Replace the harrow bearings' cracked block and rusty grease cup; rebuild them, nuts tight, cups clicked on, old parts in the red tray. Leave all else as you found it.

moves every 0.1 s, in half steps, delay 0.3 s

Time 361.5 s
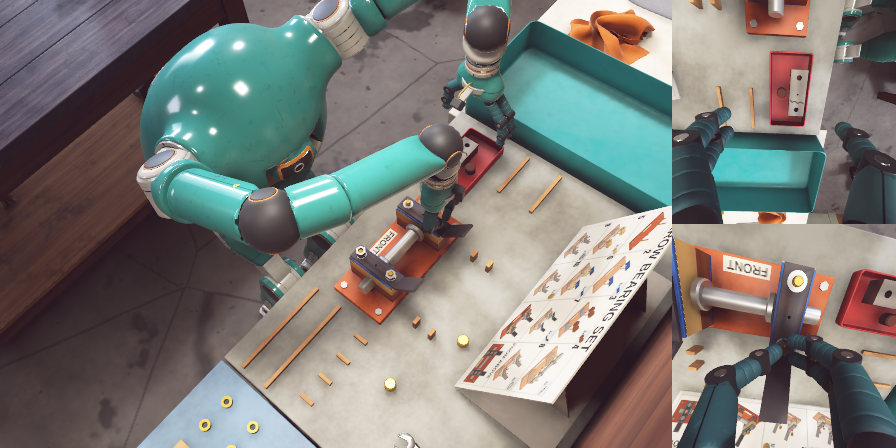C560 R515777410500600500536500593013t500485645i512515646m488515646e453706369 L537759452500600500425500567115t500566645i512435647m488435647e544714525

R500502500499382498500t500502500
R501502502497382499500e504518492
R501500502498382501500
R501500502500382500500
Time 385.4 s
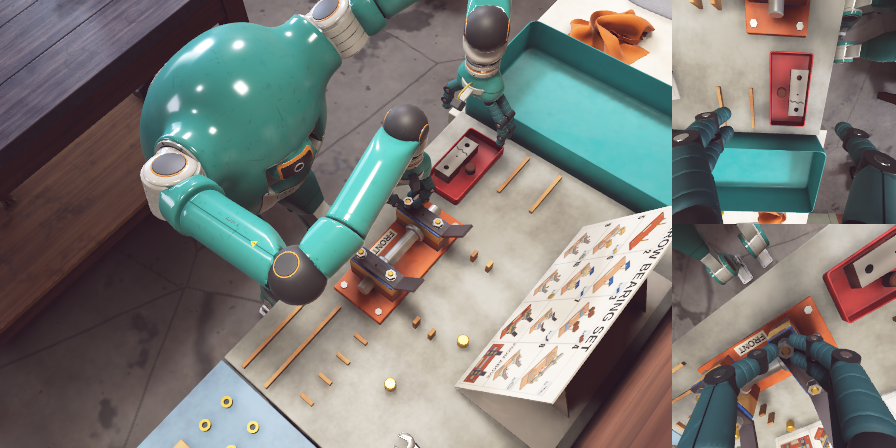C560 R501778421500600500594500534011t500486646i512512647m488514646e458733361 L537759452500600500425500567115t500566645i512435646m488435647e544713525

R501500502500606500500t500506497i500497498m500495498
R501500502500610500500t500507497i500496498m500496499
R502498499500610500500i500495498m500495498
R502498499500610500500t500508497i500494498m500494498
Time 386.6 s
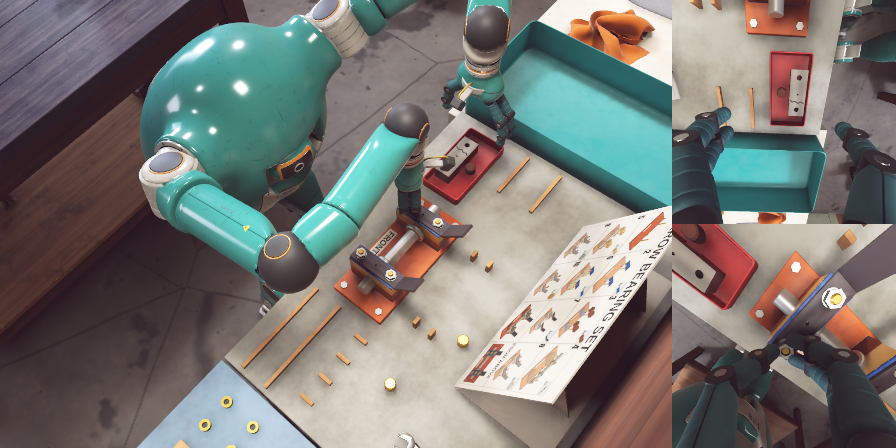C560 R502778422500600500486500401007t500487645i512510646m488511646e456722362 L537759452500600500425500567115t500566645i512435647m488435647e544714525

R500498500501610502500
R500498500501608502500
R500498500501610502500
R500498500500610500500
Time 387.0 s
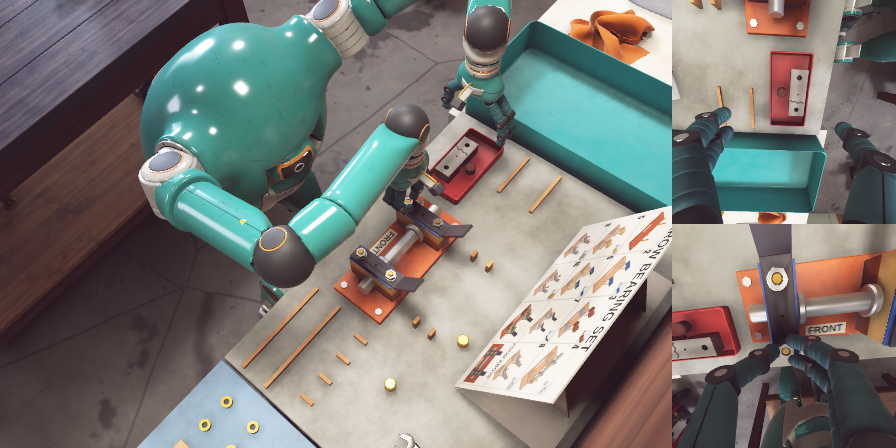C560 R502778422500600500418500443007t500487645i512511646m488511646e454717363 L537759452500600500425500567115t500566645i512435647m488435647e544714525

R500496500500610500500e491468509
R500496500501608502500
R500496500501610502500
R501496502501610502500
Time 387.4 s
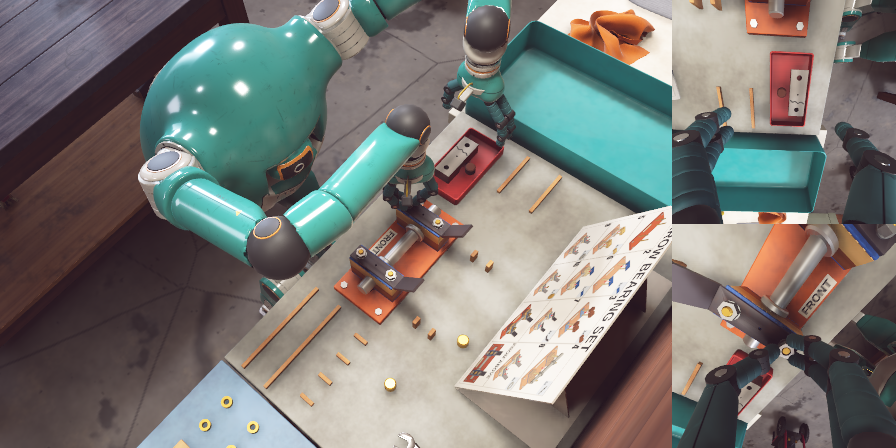C560 R502778421500600500402500522007t500487645i512511646m488511646e453712364 L537759452500600500425500567115t500566645i512435647m488435647e544714525

R499496503500610500500
R501496502500610500500e491466516
R501496504501610502500
R501496504500602500500
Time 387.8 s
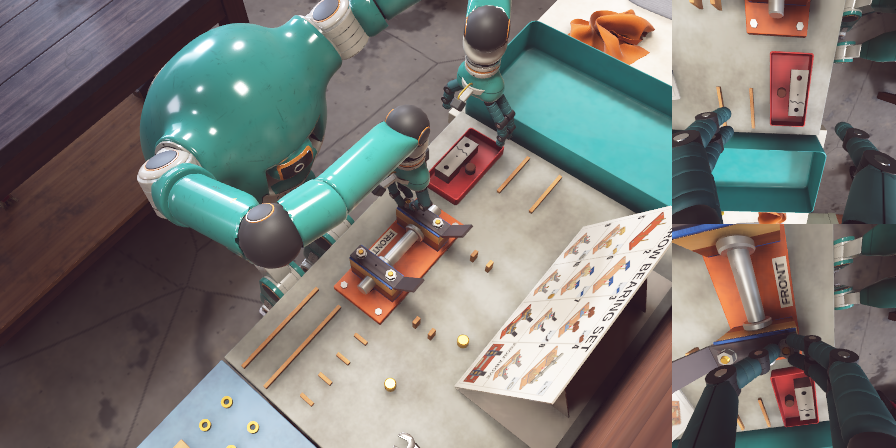C560 R502779421499600500449500586007t500487645i512511646m488511646e451707366 L537759452500600500425500567115t500566645i512435646m488435647e544714525

R501496504502562499500
R503496503502524499500
hold
hold
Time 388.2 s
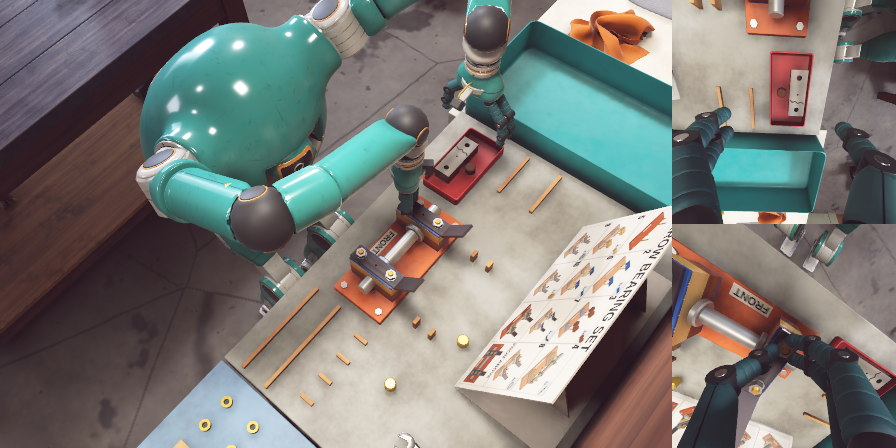C560 R501779421500600499522501598007t500487645i512510646m488511646e449701369 L537759452500600500425500567115t500566645i512435647m488435647e544714525

R503494503t500508497i500496498m500496498
R501494504500494500500t500503499i500499499m500499499
R501490504499488498500t500499500i500501500m500501500
R501486504499474498500t500498500i500502500m500502500
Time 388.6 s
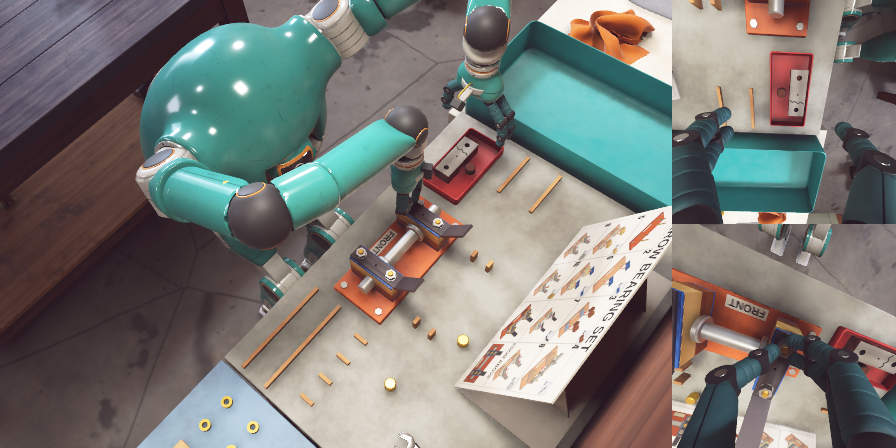C560 R501779421499600500527500596007t500487645i512510646m488511646e449701369 L536759452500600500425500567115t500566645i512435646m488435647e544714525

R501488502500438500500t500498499i500504500m500504500
R502498499500402500500t500497499i500505500m500505500
R502500499499384498500t500497500i500505500
R502500499499382498500i500504500m500503500e508528487
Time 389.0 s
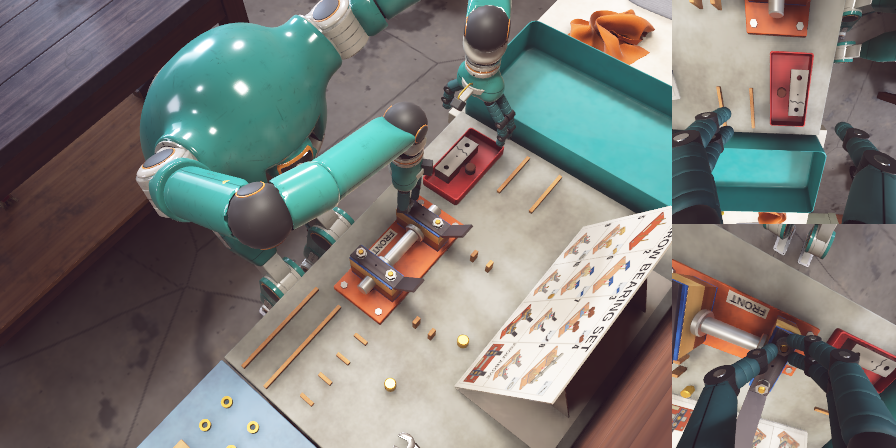C560 R502776422500600500512500599010t500484646i512512646m488512646e450702369 L537759452500600500425500567115t500566645i512435647m488435647e544714525

R500502500499382498500
R500502500500384500500
R500502500500382500500m500501501
R501500502499382498500e509522497
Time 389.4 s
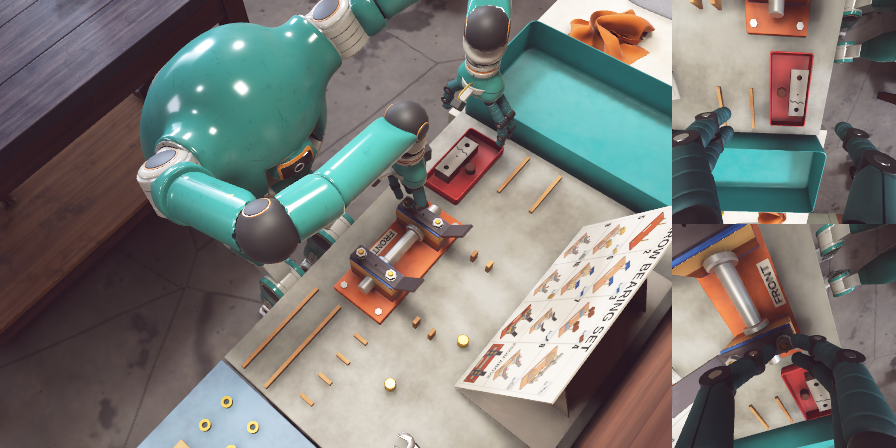C560 R502776422500600500433500574018t500482645i512517646m488516646e452709365 L537759452500600500425500567115t500566645i512435646m488435647e544714525

R499500503499382498500
R499500503499382498500
R498502501499382498500
R498502501499382498500e507522496
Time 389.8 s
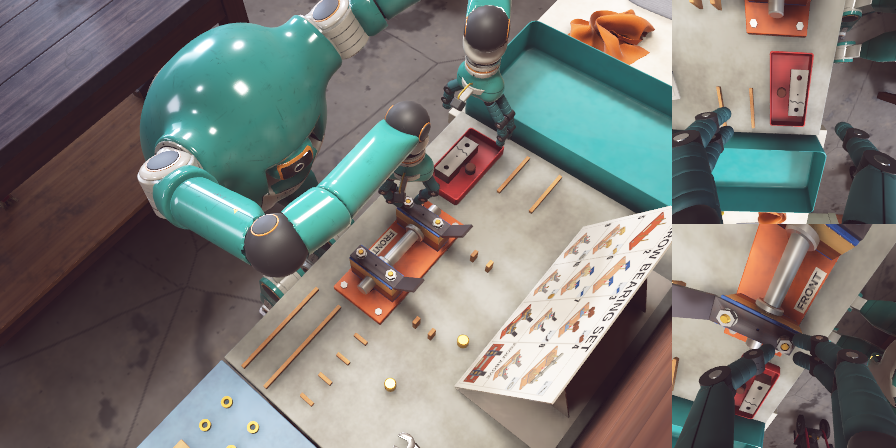C560 R502776422500600500400500496019t500481646i512518646m488518647e453715364 L537759452500600500425500567115t500566645i512435646m488435647e544714525

R498500501500382500500
R498500501500382500500
R500502500500382500500
R500500500501382497500e503516497
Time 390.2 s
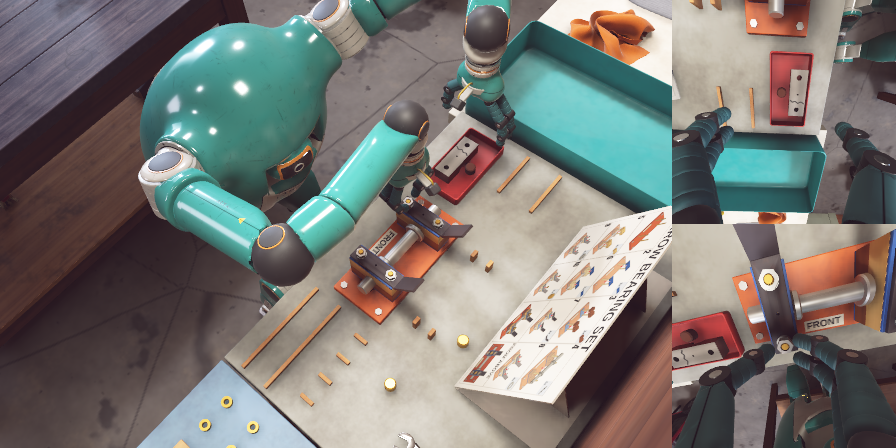C560 R502776422500600500440500420019t500481646i512518646m488518647e455720362 L537759452500600500425500567115t500566645i512435647m488435647e544713525

R498500501501382497500
R497502499500382500500
R497502499500382500500
R500500500499380498500
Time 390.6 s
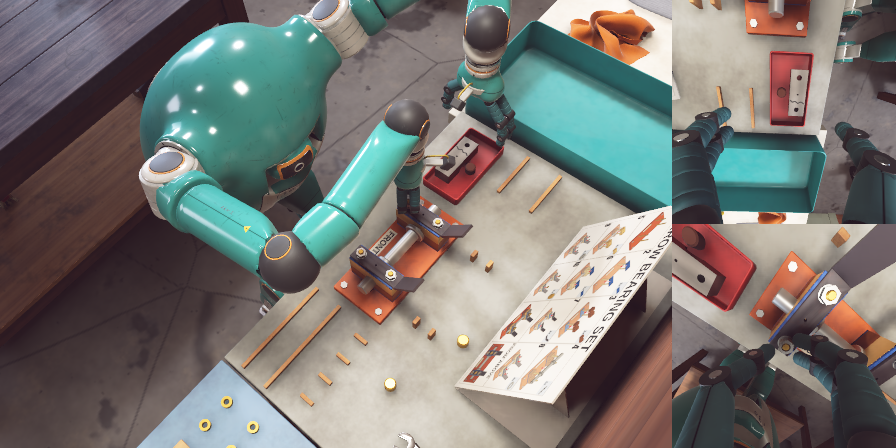C560 R502776422500600500523500403019t500481646i512518646m488518647e456725361 L537759452500600500425500567115t500566645i512435647m488435647e544714525

R499500498499380498500e504514501
R499500498500382500500
R499506498500388500500
R500510500502402499500
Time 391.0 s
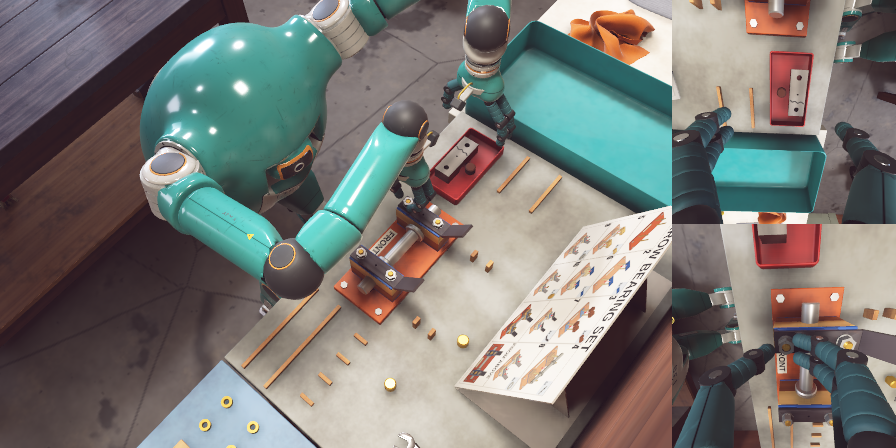C560 R501776422500600500590500456019t500481646i512518646m488518647e457729361 L537759452500600500425500567115t500566645i512435646m488435647e544714525

R500508500500440500500
R500502500500478500500
hold
hold
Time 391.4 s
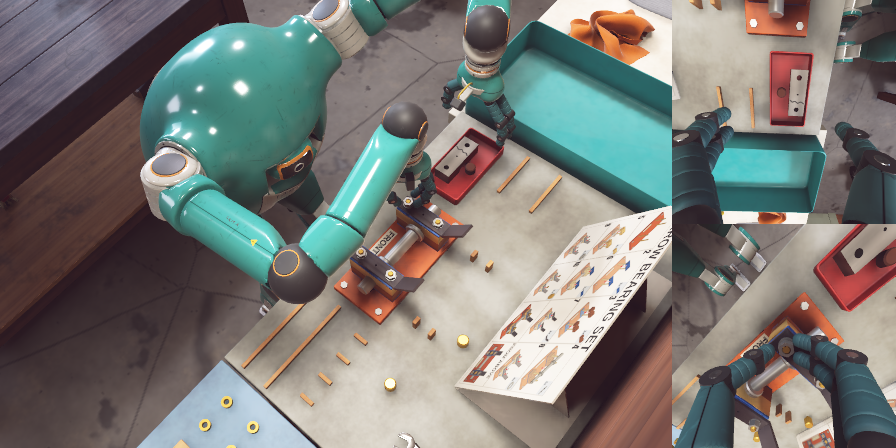C560 R501778422500600500595500530019t500481646i512518646m488518647e458733361 L537759452500600500425500567115t500566645i512435646m488435647e544714525

R502500499500500500500t500504500i500496500m500495500
R501502497t500505500m500494500
Rt500505500i500496500
Rt500505500i500496500m500494500
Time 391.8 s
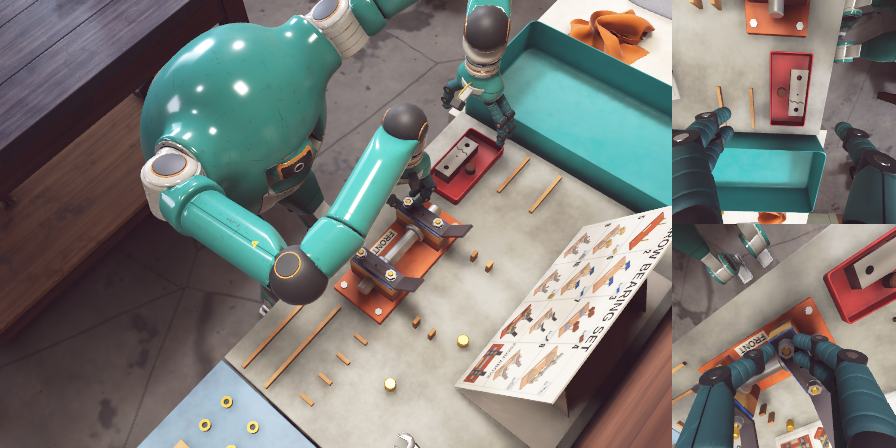C560 R501778422500600500594500534018t500482646i512517646m488517647e458733361 L537759452500600500425500567115t500566645i512435646m488435647e544714525

Rt500501500i500496500m500500499
R500500500500508500500t500502499i500499500m500498499
R501500502500546500500t500505498i500497499m500495498
R501500502500586500500t500509496i500495498m500492497e496482499
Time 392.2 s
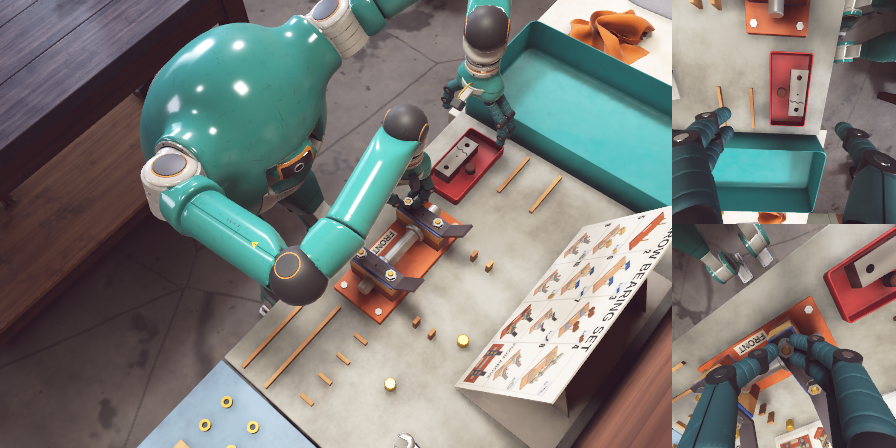C560 R501778421500600500594500534010t500486646i512513647m488513648e458733361 L537759452500600500425500567115t500566645i512435646m488435647e544714525

R501500502500604500500i500496498
R501498502499608503500i500496498
R501498502501612502500
R501498502500610500500t500509497i500495498
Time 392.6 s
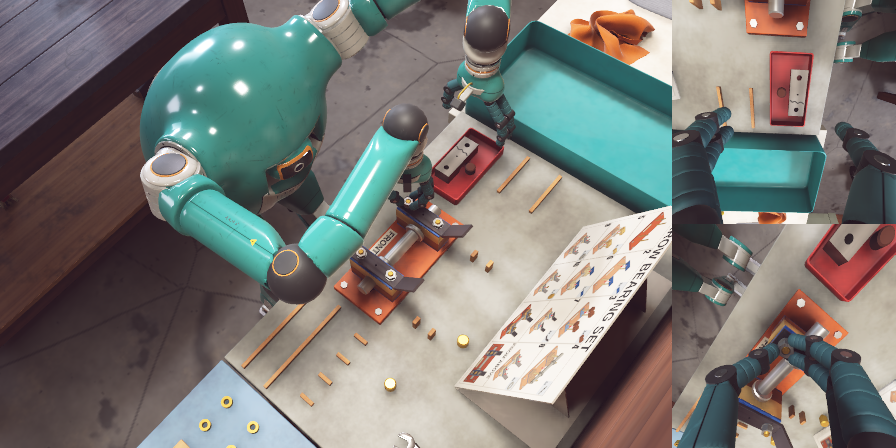C560 R501778422500600500598500482008t500487645i512512646m488511646e457731361 L537759452500600500425500567115t500566645i512435647m488435647e544714525

R502498499500610500500t500510496i500494498m500493498
R502498499498610501500m500492497e495474504
R502498499498610501500
R502498499500610500500m500493497
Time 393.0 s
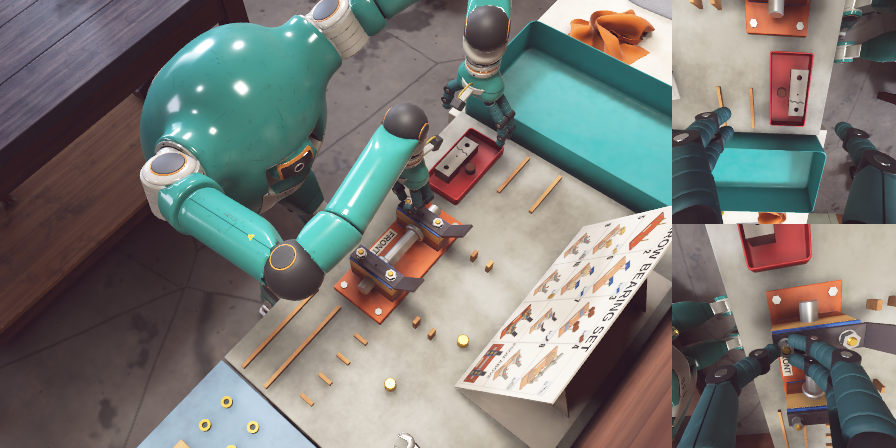C560 R502778422500600500554500416007t500487645i512512646m488511646e457728361 L537759452500600500425500567115t500566645i512435647m488435647e544714525

R502498499500610500500
R501498497501610502500
R501498497501608502500
R499498498500610500500e493474504
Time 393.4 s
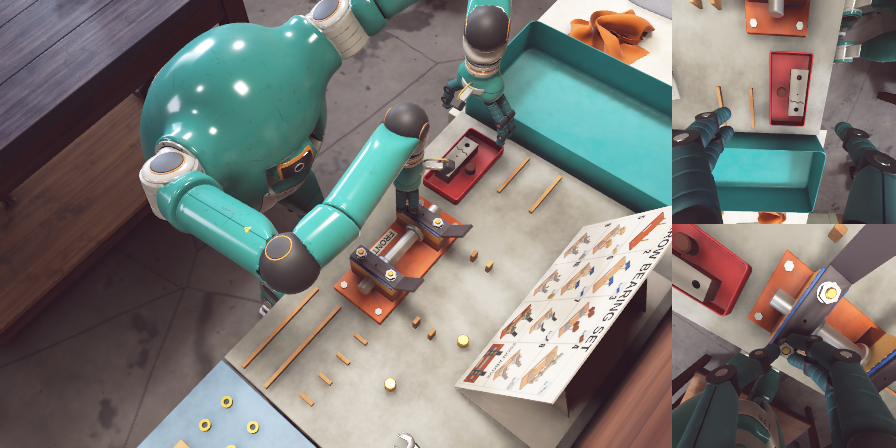C560 R502778422500600500475500403007t500487645i512512646m488511646e456723362 L537759452500600500425500567115t500566645i512435647m488435647e544714525

R499498498500610500500
R499496498501610502500
R499498498501608502500
R499498498501610502500e492470509
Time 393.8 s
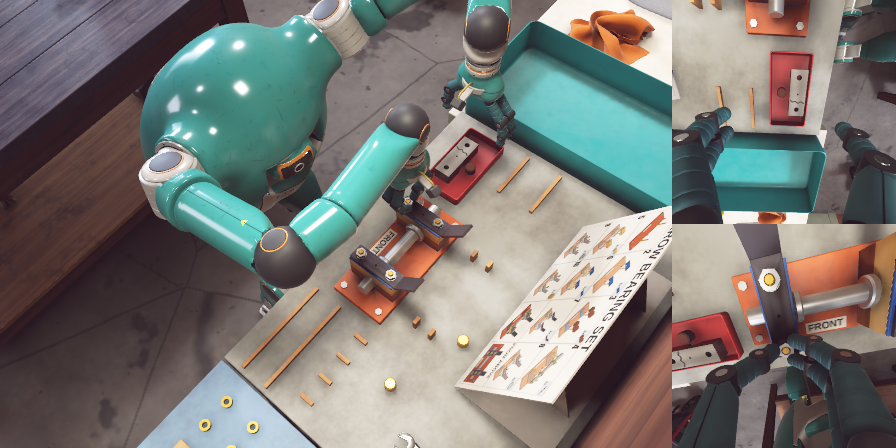C560 R502778422500600500412500452007t500487645i512512646m488511646e455719362 L537759452500600500425500567115t500566645i512435647m488435647e544714525

R498496501501610502500
R498496501498610501500
R498496501500610500500
R498496501501608502500
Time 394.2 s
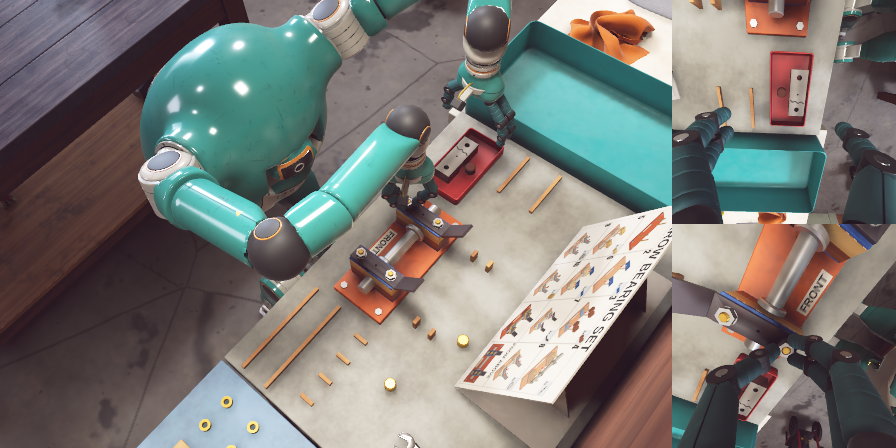C560 R502778421500600500405500531007t500487645i512512646m488511646e453713364 L537759452500600500425500567115t500566645i512435647m488435647e544714525

R498496501501608502500
R499496503501610502500
R499496503502610499500e490468514
R499496503502602499500
